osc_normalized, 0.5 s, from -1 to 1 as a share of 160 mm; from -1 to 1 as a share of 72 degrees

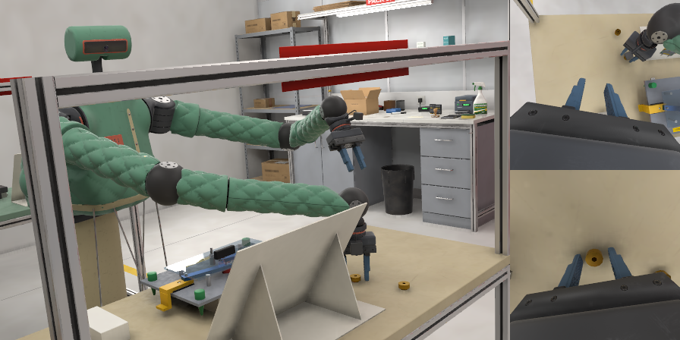R 1007 44 14, 0 0 -100, 82 57 0, 48. L 904 283 274, 48 -26 -84, -48 -88 0, 36. Base. Camera 1703 -1301 616, -59 78 -18, 80 59 -8

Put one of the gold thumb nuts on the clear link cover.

[0.000, 0.001, 0.002, -0.001, 0.002, 0.000, 0.85, 0.000, 0.000, 0.000, 0.000, 0.000, 0.000, 0.35, 0.000, 0.000, 0.000]
